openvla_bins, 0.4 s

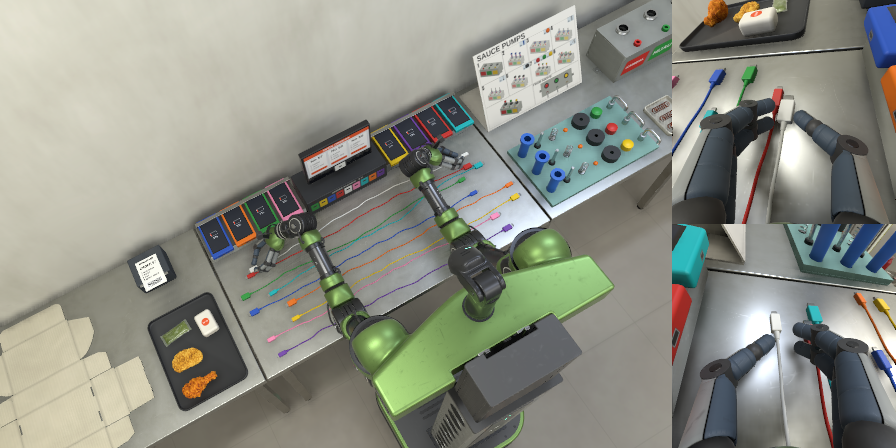R 435 -237 2103, 89 4 45, 32 64 -69, 20, tips 0 -19 145, 12 18 146, -12 18 146. L -268 140 1999, -54 80 25, -53 -56 63, 20, tips 0 19 145, 12 -18 147, -12 -18 147. Base. Camera 2608, -10 -43 -90

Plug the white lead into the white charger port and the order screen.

136 123 131 128 128 128 41 128 128 128 128 128 128 128 128 128 128 128 128 128 128 128 42 128 128 128 128 128 128 128 128 128 128 128 128
